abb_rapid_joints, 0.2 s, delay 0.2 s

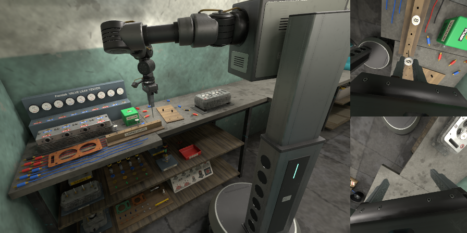R joints 123 35 -127 123 -62 14 -158, 450 -260 1103, 0 0 -100, 48 88 0, 110. L joints 99 84 -117 118 -73 -8 47, 331 525 962, 0 0 -100, 97 26 1, 22. Torso joints 838. Base. Camera -598 597 1341, 87 -19 -45, -24 -97 -6
T_ROB_R: MoveAbsJ [123.1,34.7,-126.9,123.3,-61.7,13.8,-158.3], vmax, fine, tool0;
T_ROB_R: g_MoveTo 110.0;
T_ROB_L: MoveAbsJ [98.7,84.3,-117.4,118.1,-72.9,-8.2,47.3], vmax, fine, tool0;
T_ROB_L: g_MoveTo 22.3;
Set_torso [838.0];
Set_base [0.0,0.0,0.0];

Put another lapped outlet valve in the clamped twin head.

T_ROB_R: MoveAbsJ [123.3,34.7,-126.8,123.4,-61.8,14.0,-158.3], vmax, fine, tool0;
T_ROB_L: MoveAbsJ [99.7,68.6,-116.5,123.5,-74.5,-3.9,68.1], vmax, fine, tool0;
T_ROB_L: g_MoveTo 0.3;
Set_torso [836.9];
Set_base [0.1,0.0,0.0];
